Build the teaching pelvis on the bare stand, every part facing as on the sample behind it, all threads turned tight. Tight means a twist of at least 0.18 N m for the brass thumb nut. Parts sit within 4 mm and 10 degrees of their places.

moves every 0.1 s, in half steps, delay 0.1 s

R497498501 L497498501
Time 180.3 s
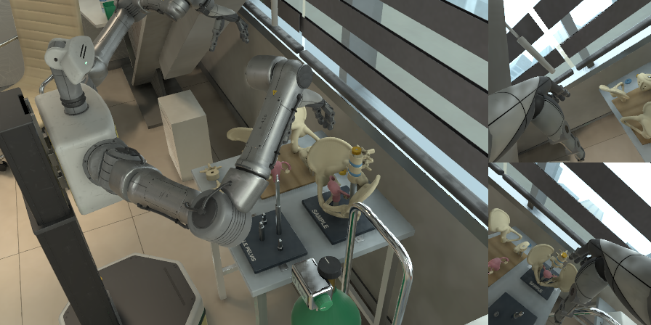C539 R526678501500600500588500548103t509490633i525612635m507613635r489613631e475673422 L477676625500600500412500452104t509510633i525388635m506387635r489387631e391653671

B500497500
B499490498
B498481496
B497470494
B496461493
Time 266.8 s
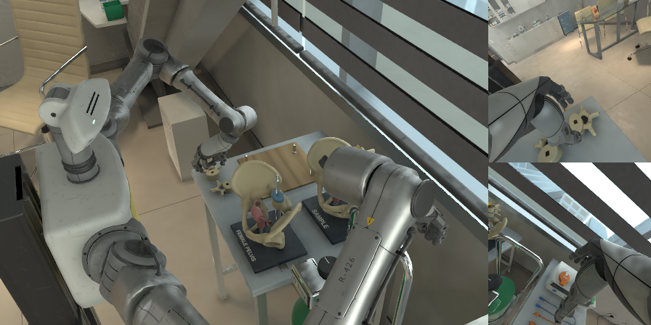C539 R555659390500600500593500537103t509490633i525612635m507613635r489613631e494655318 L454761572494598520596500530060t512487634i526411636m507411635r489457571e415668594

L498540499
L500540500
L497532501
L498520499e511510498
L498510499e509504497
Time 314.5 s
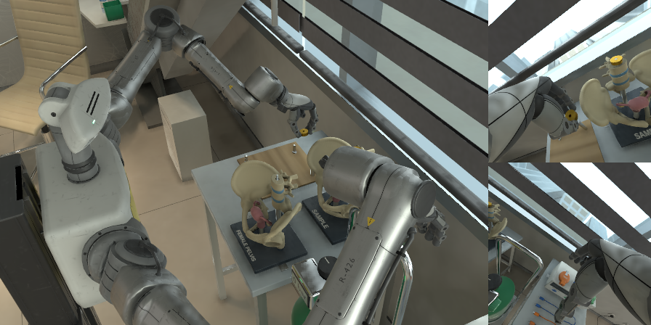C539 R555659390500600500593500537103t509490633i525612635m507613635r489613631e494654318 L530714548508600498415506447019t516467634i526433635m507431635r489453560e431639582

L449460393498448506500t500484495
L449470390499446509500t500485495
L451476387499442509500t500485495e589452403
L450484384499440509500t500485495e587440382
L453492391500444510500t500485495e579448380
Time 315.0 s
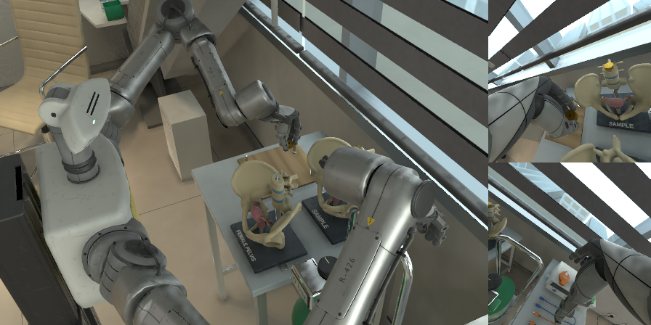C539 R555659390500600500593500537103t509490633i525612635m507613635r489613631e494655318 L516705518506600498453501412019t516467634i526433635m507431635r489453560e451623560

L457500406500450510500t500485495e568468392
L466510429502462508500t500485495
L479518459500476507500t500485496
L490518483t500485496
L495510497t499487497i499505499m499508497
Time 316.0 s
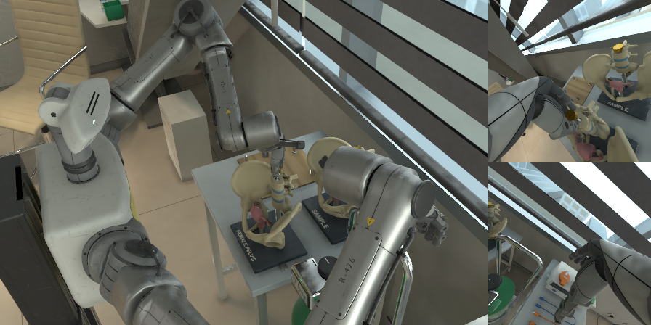C539 R555659389500600500593500537103t509490633i525612635m507613635r489613631e494654318 L508707499500600500485500401020t516467634i525432635m506431635r489453560e462619542

Lt499489497i500504499
Lt499489497
Lt499490497
Lt499490497
L498498503t499490497
Lt499490497
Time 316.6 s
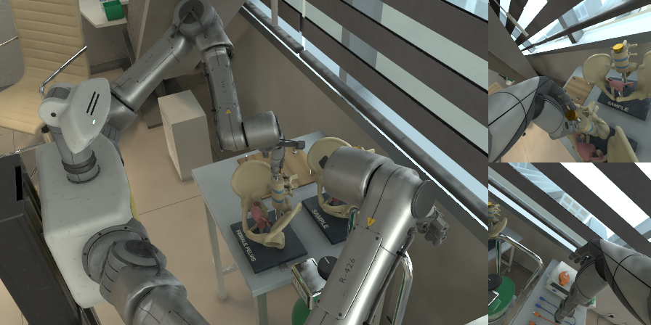C539 R555659390500600500593500537103t509490633i525612635m507613635r489613631e494654318 L508708499500600500485500401020t516467634i526432635m507431635r489453560e462619542

Lt499490497
Lt499490497
Lt498490497
L497500501t498490497
L498504499500498500500t498490497
L500508500502498501500t498490497m500507497
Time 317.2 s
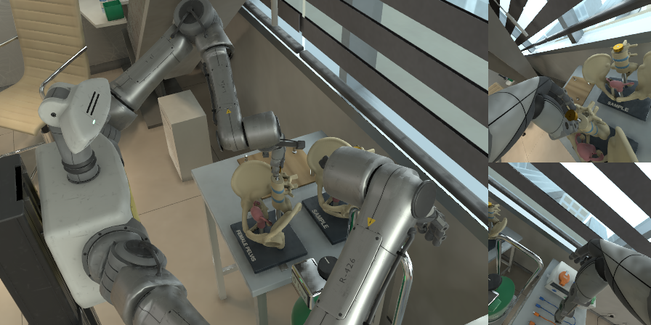C539 R555659390500600500593500537103t509490633i525612635m507613635r489613631e494654318 L508708499500600500485500401020t516467634i526432635m507431635r489453560e463620542

L500512500t498490497
L498512499t498490497
L497512501t498489497
L497512501t498489498m500506498
Lt498489498
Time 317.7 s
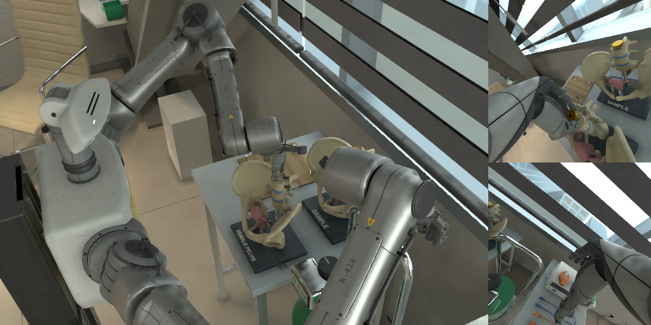C539 R555659390500600500593500537103t509490633i525612635m507613635r489613631e494654318 L508711499499600501486501401020t516468634i526433635m507431635r489453560e464622541

Lt498489497
L496498502t498489497
Lt498489497
Lt498489497
Lt498489497
Lt498489497
L497502501t498489497
L497506501500504500500t498489497
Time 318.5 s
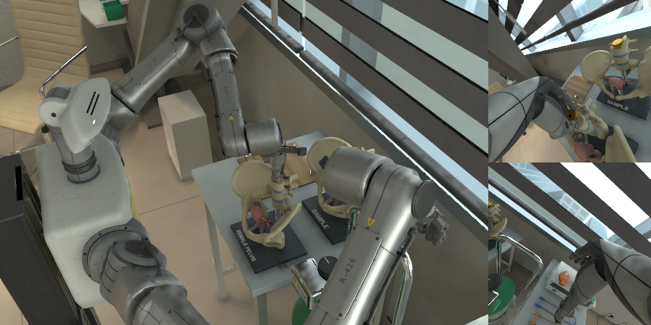C539 R555659390500600500593500537103t509490633i525612635m507613635r489613631e494654318 L508712499499600501486501401020t516468634i526433635m507431635r489453560e465622541

L497506501500524500500t498489497
L496502502501552498500t498489497
L496500502501582498500t499488496i499504499m499508497
L496500502500604500500t499486496i499505499e452516578
L493500503500614500500t499484495i499506498m500509496
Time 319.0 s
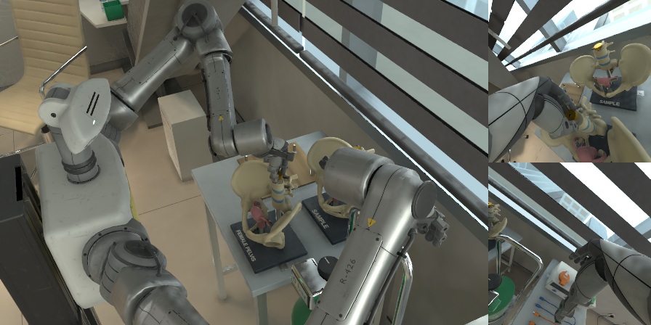C539 R555659389500600500593500537103t509490633i525612635m507613635r489613631e494654318 L508713499500600502446501416020t516468634i526433635m507431635r489453560e459624552

L493500503498618499500t499484495
L493500503498618499500t499484495e415540604
L493500503498618499500t499484496i499505499
L493500503498616499500t499484496e416526571
L495500504498614499500t499488497i499505499m499507498
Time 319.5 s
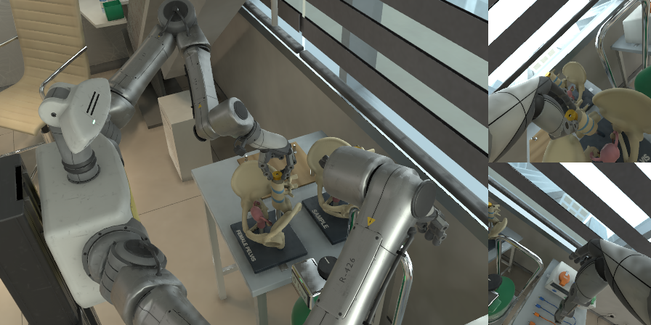C539 R555659390500600500593500537103t509490633i525612635m507613635r489613631e494655318 L508713499500600501400500502019t516467634i526432635m507431635r489453560e439632574

L495500504498596499500t499496499i500502499m500503499
L497500505498574499500t500501500i500501500m500501500e478470497
L498500503498542499500
Lt500501500i500501500m500501500
Li500500499m500500499
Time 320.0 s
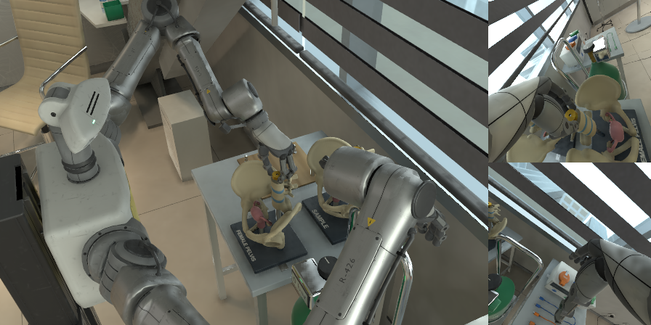C539 R555659389500600500593500537103t509490633i525612635m507613635r489613631e494654318 L507713499502600501421501562022t515469634i526431636m507429635r489453560e432627576

Lt500502499i500498499m500498499
Lt499506499i499493499m500494499r500501502
Lt499508500i499490500m500491500r500502505
Li500493501m500494501r500501506
Lm500498501r500501506
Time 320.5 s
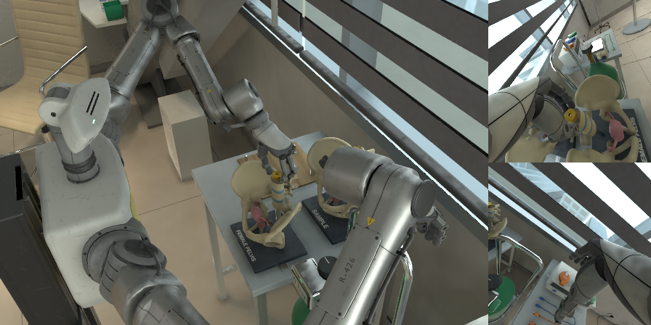C539 R555659390500600500593500537103t509490633i525612635m507613635r489613631e494654318 L507713500502600500421501562037t514475634i525422635m507421635r489455564e432627576

Lr500501505
Lr500502504
hold
hold
L497474501r500500501
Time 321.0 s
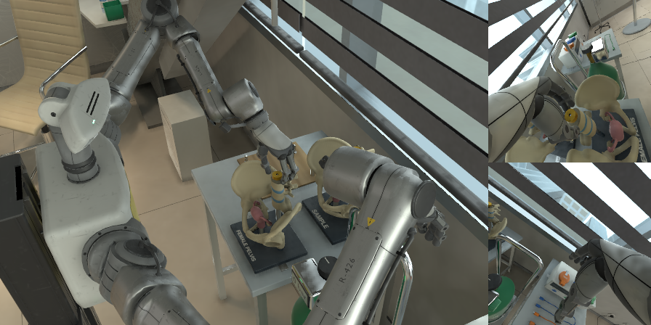C539 R555659390500600500593500537103t509490633i525612635m507613635r489613631e494654318 L507713500502600500421501562040t514477634i526421635m507421635r489457571e432627576

L497450501
L496432499
L496430499e474444475
L497440501e478452475
L497456501
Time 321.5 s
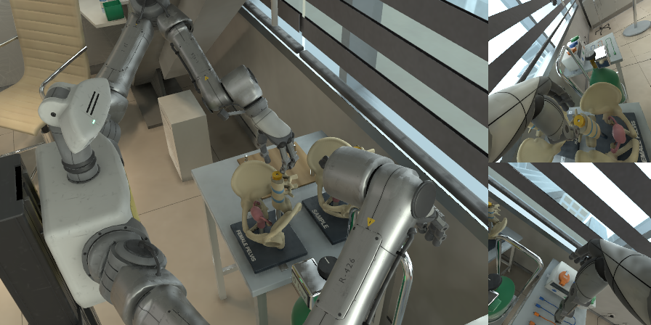C539 R554659390500600500593500537103t509490633i525612635m507613635r489613631e494655318 L507700499502600500421502562040t514477634i526421635m507421635r489457571e426616571

L496476502
hold
hold
hold
hold
L497500501499498502500
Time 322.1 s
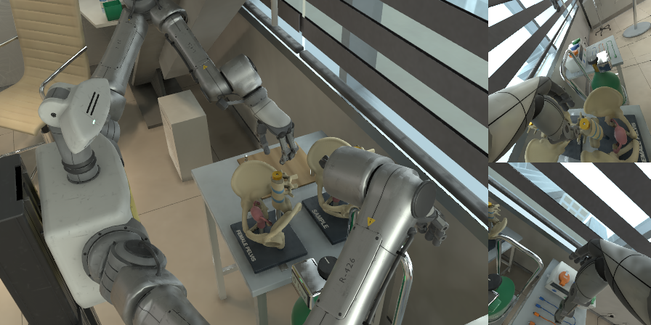C539 R555659390500600500593500537103t509490633i525612635m507613635r489613631e494655318 L507696500502600500421501562040t514477634i526421635m507421635r489457571e425614570

L497502501501492503500
L496506499501484506500e511484483
L496508499503474507500e513474473
L497508498504466508500e515470467
L497508498504460505500e516468462
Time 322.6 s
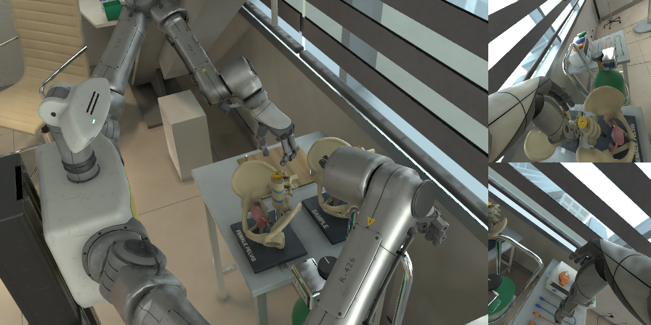C539 R555659390500600500593500537103t509490633i525612635m507613635r489613631e494654318 L507697499496600502412496547040t514477634i526421635m507421635r489457571e427609566

L497506501503458502500e514464458
L498504503501458498500e510464456
L501502503501460496500e510466456
L501500503500462493500e508470460
L501496503498470492500e506474466
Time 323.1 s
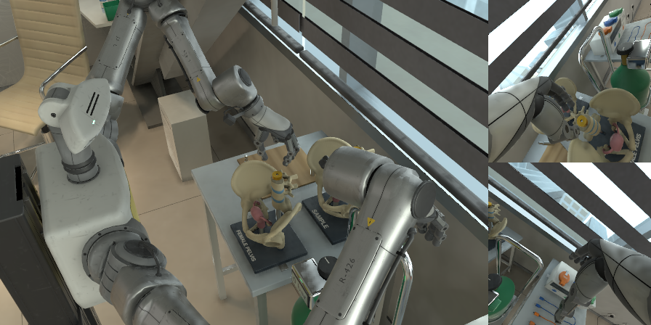C539 R555659390500600500593500537103t509490633i525612635m507613635r489613631e494655318 L507699499497600501401497513040t514477634i526421635m507421635r489457571e428600556

L501496503497478493500e504482476
L499496502498488496500
hold
hold
L496520502
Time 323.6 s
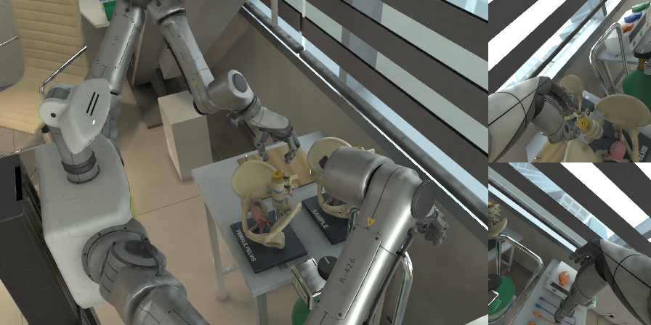C539 R555659390500600500593500537103t509490633i525612635m507613635r489613631e494655318 L508698500500600500400500502040t514477634i526421635m507421635r489457571e429598553

L496540502e534546532
L496552502
L498552503
L496546502
L497536501
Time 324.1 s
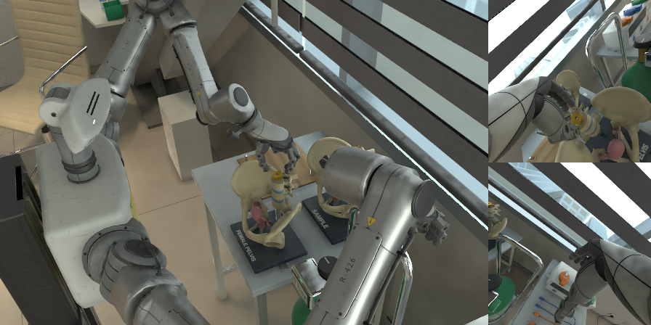C539 R555659390500600500593500537103t509490633i525612635m507613635r489613631e494655318 L508710500500600500400500503040t514477634i526421635m507421635r489457571e437609559

L497520501
hold
hold
hold
Lt500497500i500504500m500504500
Lt500498500i500502500m500502500
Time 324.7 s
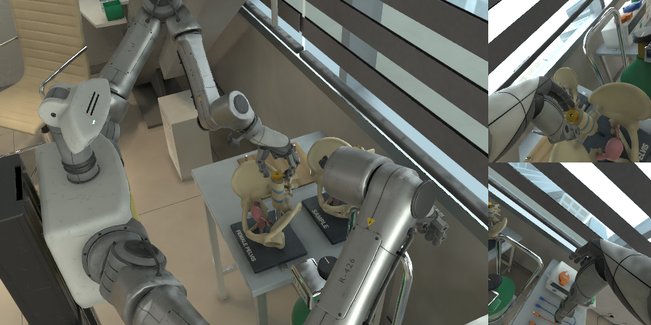C539 R555659390500600500593500537103t509490633i525612635m507613635r489613631e494655318 L508713500500600500400500503038t514476634i526422636m507422636r489457571e438612561

Lt500492499i499504499m500504499r500500498
Lt500499500i500501500m500501500r500499500
L497498501499500497500t500498500i500502500m500503500
L494498501500500490500t500493499i500505500m499505499r500500498
L494500501500500490500t500500501i500502500m500502500r500501500
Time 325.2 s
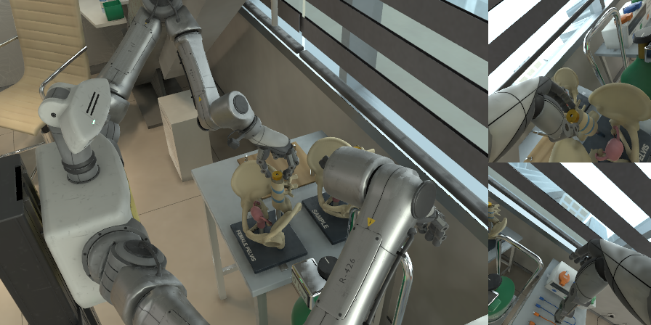C539 R555659389500600500593500537103t509490633i525612635m507613635r489613631e494655318 L508713500503600500400503503028t515471633i526427635m507427635r489456571e438613562

Lt500498501i500504500m500504500
Lt499504501i500504501m500504501
Li500504500
L497498501t501494499i500502499m500501499
Lt501486497i499504498m500503498r500499497
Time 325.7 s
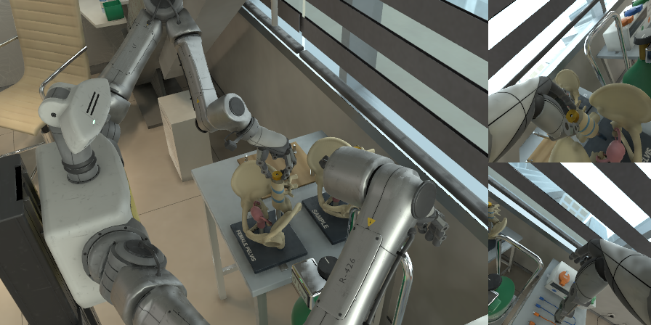C539 R555659389500600500593500537103t509490633i525612635m507613635r489613631e494655318 L508713500505600500400505503024t515471634i526431636m507432635r489457571e438614563

Lt502481495i499507498m500506497r500500497
Lt501484496i499507498r500500497
Lt501484495i499509497m500507497r500500497
Lt501485495r500500497
Lt501484495r500500497
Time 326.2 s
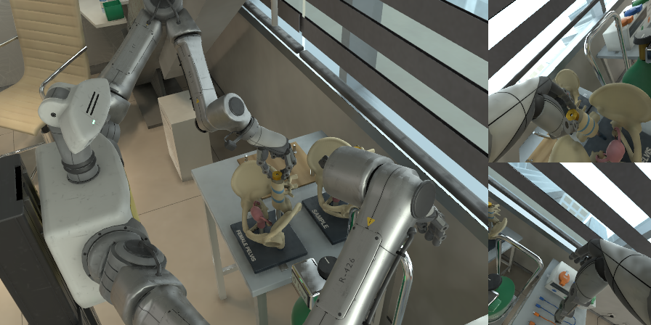C539 R555659390500600500593500537103t509490633i525612635m507613635r489613631e494655318 L508713500505600500400505503019t516467634i526431635m507433634r489457566e438614563

Lt501484496r500499497
Lt501484496i498508498m499506498r500499497
L497496501501514498500t501484495r500499497
L497498501501542498500t501484495r500499498e480510523
L499498502500574500500t501484495r500499499
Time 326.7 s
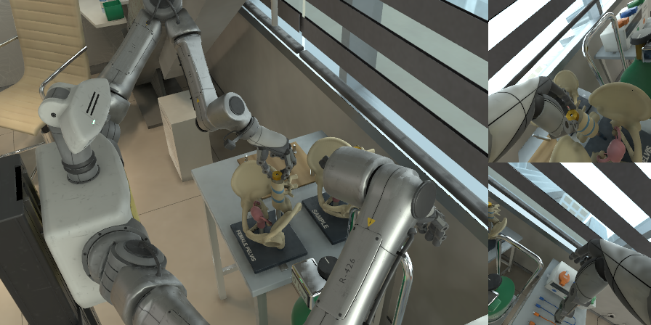C539 R555659390500600500593500537103t509490633i525612635m507613635r489613631e494655318 L508713500505600500401505515019t516467634i525431635m506433634r489455561e436615565

L498498503499600502500t501485496r500498499
L499498502497616501500t501485496
L500498500498622499500t500485496e535456437
L499496497497622498500t500486496e559488445
L497496498500622500500t500484495i500507498m500503499e572538479
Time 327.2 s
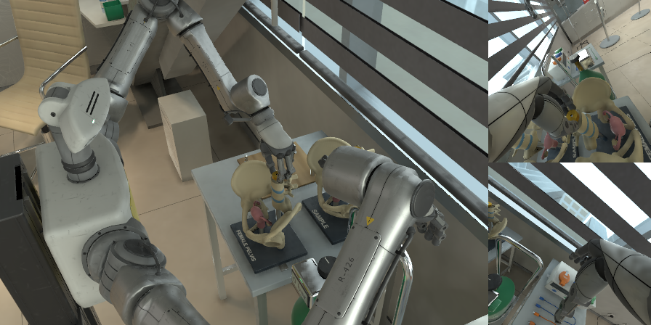C539 R554659390500600500593500537103t509490633i525612635m507613635r489613631e494655318 L508713499504600495458506591019t515469635i525433635m506434634r489453560e439610559

L496498499501622503500t500485495i500505498m500502499e578580507
L496500502502622504500t500486496i500503499m500501500e584604511
L496500502502620504500t500487496
L496500502501620503500t500485496i499506499m500504499
L496500499502622501500t500485496i498509498m500506498
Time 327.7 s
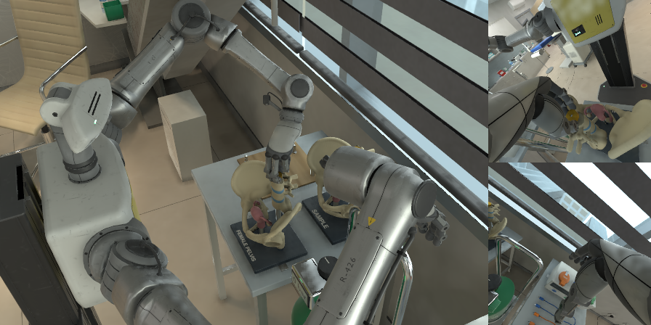C539 R555659390500600500593500537103t509490633i525612635m507613635r489613631e494654318 L508713500498600495560505580020t516467634i526431635m506433635r489453560e458628555

L496500499502622501500t500484495
L494500501502620501500t500485496
L494500501502620501500t500486496i499507498m501504498
L494500501503622499500t499487496i500506498m501503498e537486414
L494500501503622499500t499487496i500505498m500502499e521466415
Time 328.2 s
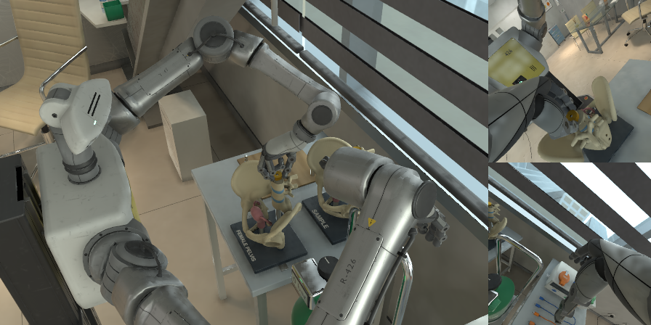C539 R555659389500600500593500537103t509490633i525612635m507613635r489613631e494655318 L508713500495600499599505485020t515468634i525432635m507434634r489453560e472630536

L494498501503620499500t499487496
L496498502503620499500t500484495i499506498m500504499
L496498502503620499500t500482495e487458469
L496498502501622498500t500482495i499507498
L496498502500620500500t500482495
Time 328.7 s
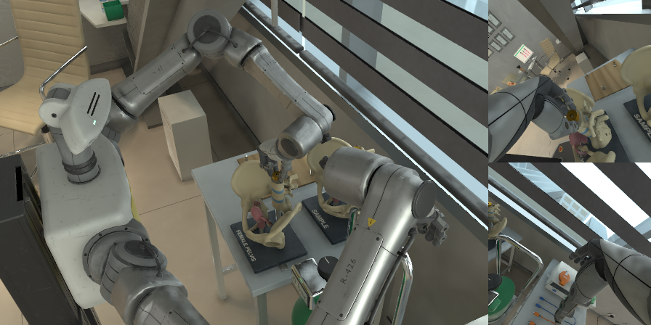C539 R555659390500600500593500537103t509490633i525612635m507613635r489613631e494654318 L508713500498600505544505410019t515468634i526432635m507434634r489453560e471621526

L496498502500620500500t500482495
L496498502500620500500t500482495
L496498502498622499500t499483495
L496498502498620499500t499483495
L496498502498620499500t499484495
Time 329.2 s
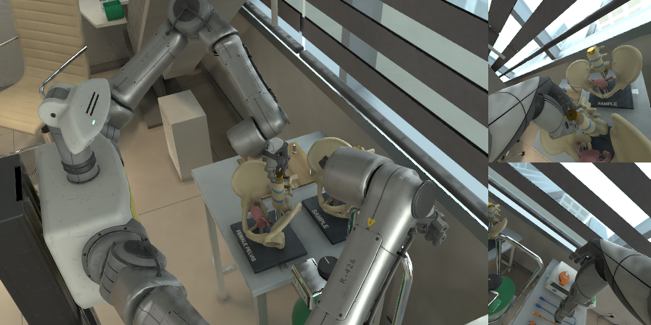C539 R555659390500600500593500537103t509490633i525612635m507613635r489613631e494654318 L508713500503600504434505425019t516468634i526432635m507434635r489453560e457611540

L496498502498620499500t499485495i498507498e423508607
L496498502498622499500t499485495
L496498502497608498500t499492498i499503499m500502499e425524594
L496496502496586499500t500500501i501500500m500501500
L497496501496540499500t500501500m500499500
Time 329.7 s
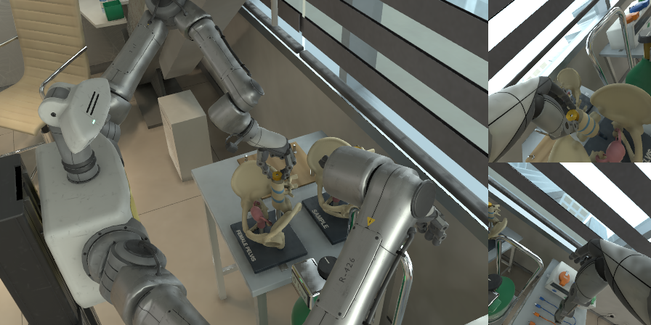C539 R555659390500600500593500537103t509490633i525612635m507613635r489613631e494654318 L508713500505600501401505512021t516468634i526430635m507433635r489453560e440614562

L498496499496482499500t500501500i500501500
L497496498498458499500t500501500i500500499m500499500
L497496498498470499500t500501500i500499500m500499500
Lt499505500i500495500m500495500r500500501
Lm500493500r500502505
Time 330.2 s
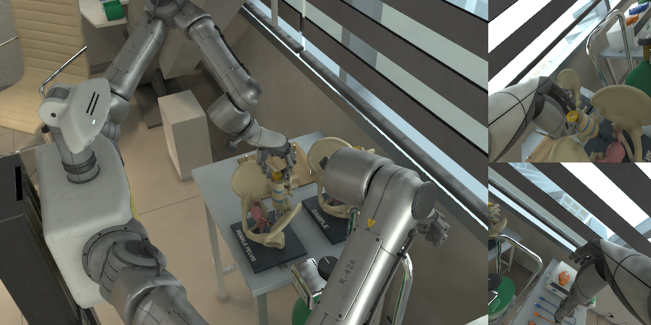C539 R555659389500600500593500537103t509490633i525612635m507613635r489613631e494654318 L508712500505600500400506498026t515472634i526428635m507430635r489453560e441614561

Lr500503507
Lt500501500m500498500r500503507
L497500501500492500500t500499500i499499500r500501505
L497500498500452500500r500500504e536488457
L498498499499408502500
